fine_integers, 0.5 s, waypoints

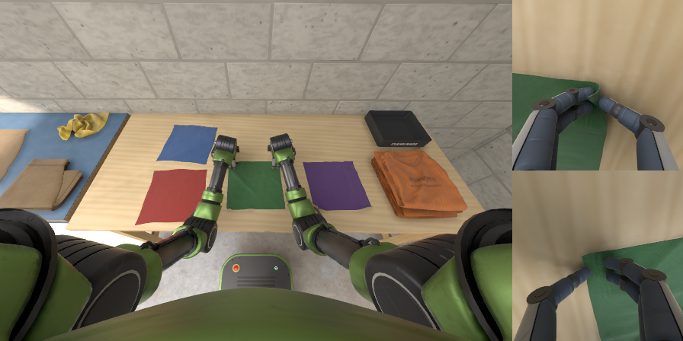R 621 -101 15, -4 0 -100, -100 4 4, 20, tips 0 -19 143, 12 19 145, -12 19 145. L 614 123 14, -5 0 -100, 100 5 -4, 8, tips 0 11 140, 12 -14 143, -12 -14 143. Base. Head 0 58. Camera 103 0 771, 53 0 -85, 0 -100 0
62107,-10117,1509,21513,-22504,-450,2038,0,-1857,14271,1152,1892,14495,-1152,1890,14492,61433,12325,1360,-21458,-22488,477,770,0,1091,13977,1151,-1375,14307,-1152,-1401,14284,0,0,0,1,10114

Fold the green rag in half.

61884,-10105,1428,21443,-22452,-570,332,0,-932,14164,1152,1038,14374,-1151,1011,14376,61200,12328,1358,-21385,-22419,627,1032,0,1565,14434,1151,-1539,14568,-1151,-1499,14538,3,41,1,50,10148
